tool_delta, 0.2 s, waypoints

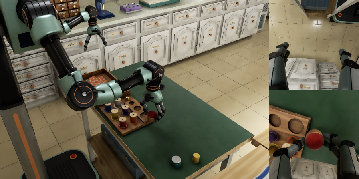R 64 748 900, 0 100 0, 79 0 -61, 42, tips 0 -30 145, 12 29 146, -12 29 147. L -285 712 1605, 0 100 0, -84 0 -54, 126, tips 0 75 145, 12 -74 147, -12 -74 146. Base. Camera 827, -1 56 83, 100 2 0

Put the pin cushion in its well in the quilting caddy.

R511478500500500500485t500511498i500491498m500491498 L500500500t500500500i500500500m500500500 B500500500
